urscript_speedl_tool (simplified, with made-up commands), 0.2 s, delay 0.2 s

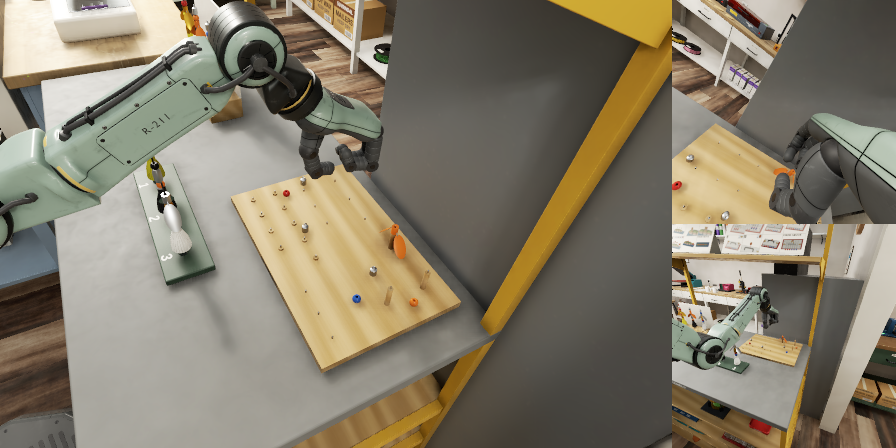R 31 415 519, 5 100 2, 91 -5 40, 9, tips 22 36 128, 24 77 130, 8 53 89, -13 48 80. Base. Camera 570, 4 72 70, 100 -6 0

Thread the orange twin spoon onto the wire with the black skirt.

speedl(in_tool([-0.121, 0.118, 0.102, 0.01, 0.01, -0.13]), a=5)
rq_move(233)
set_thumb([0.000, 0.000, 0.000])
set_index([0.000, 0.000, 0.000])
set_middle([0.000, 0.000, 0.000])
set_ring([0.000, 0.000, 0.000])
set_base([0.000, 0.000, 0.00])
